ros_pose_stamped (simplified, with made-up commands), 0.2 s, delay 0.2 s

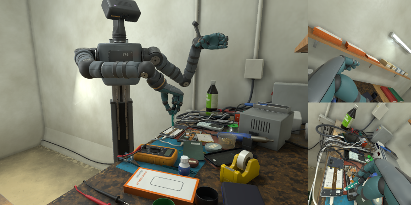R 398 193 123, -6 13 -99, -33 93 14, 1, tips 15 38 124, 25 56 126, 6 53 125, -10 42 57, -22 42 52. L 322 388 411, 79 -56 -24, -61 -76 -23, 96, tips 15 12 123, 21 -106 124, 4 -106 125, -13 -107 122, -28 -104 102. Camera 1174 -46 342, -96 20 -22, 20 98 -1
right_pose: {position: {x: 0.3975, y: 0.1931, z: 0.1230}, orientation: {x: 0.169, y: -0.983, z: -0.067, w: 0.018}}
right_gripper: {position: 0.0014}
right_thumb: {thumb_x: 0.0147, thumb_y: 0.0382, thumb_z: 0.1239}
right_index: {index_x: 0.0247, index_y: 0.0559, index_z: 0.1257}
right_middle: {middle_x: 0.0064, middle_y: 0.0533, middle_z: 0.1246}
right_ring: {ring_x: -0.0098, ring_y: 0.0423, ring_z: 0.0569}
right_little: {little_x: -0.0221, little_y: 0.0417, little_z: 0.0519}
left_pose: {position: {x: 0.3216, y: 0.3875, z: 0.4114}, orientation: {x: 0.717, y: -0.328, z: 0.604, w: 0.117}}
left_gripper: {position: 0.0960}
left_thumb: {thumb_x: 0.0150, thumb_y: 0.0120, thumb_z: 0.1231}
left_index: {index_x: 0.0211, index_y: -0.1056, index_z: 0.1242}
left_middle: {middle_x: 0.0040, middle_y: -0.1062, middle_z: 0.1253}
left_ring: {ring_x: -0.0126, ring_y: -0.1069, ring_z: 0.1215}
left_little: {little_x: -0.0281, little_y: -0.1044, little_z: 0.1022}

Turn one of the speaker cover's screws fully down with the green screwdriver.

right_pose: {position: {x: 0.3975, y: 0.1930, z: 0.1215}, orientation: {x: 0.077, y: -0.995, z: -0.063, w: 0.011}}
right_gripper: {position: 0.0000}
right_thumb: {thumb_x: 0.0138, thumb_y: 0.0472, thumb_z: 0.1210}
right_index: {index_x: 0.0227, index_y: 0.0488, index_z: 0.1237}
right_middle: {middle_x: 0.0064, middle_y: 0.0506, middle_z: 0.1233}
right_ring: {ring_x: -0.0098, ring_y: 0.0432, ring_z: 0.0559}
right_little: {little_x: -0.0211, little_y: 0.0417, little_z: 0.0509}
left_pose: {position: {x: 0.3218, y: 0.3874, z: 0.4114}, orientation: {x: 0.717, y: -0.328, z: 0.604, w: 0.117}}
